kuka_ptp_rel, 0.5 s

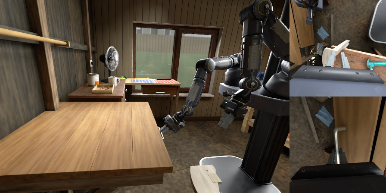R joints -18 102 -9 55 -125 29 46, 665 10 688, 72 -3 -69, 69 -2 73, 12. L joints -27 58 -39 130 -27 -25 -60, 404 206 844, 38 -1 -93, -93 3 -38, 18. Torso joints 592. Base. Camera 884 751 1156, -14 -95 -28, -99 14 4

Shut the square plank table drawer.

R: PTP_REL {A1 0.45, A2 0.82, A3 -0.30, A4 -2.96, A5 2.78, A6 -1.43, A7 -3.28}
R: GRIP(0.0)
L: PTP_REL {A1 -0.03, A2 0.01, A3 -0.03, A4 0.07, A5 0.04, A6 -0.08, A7 -0.02}
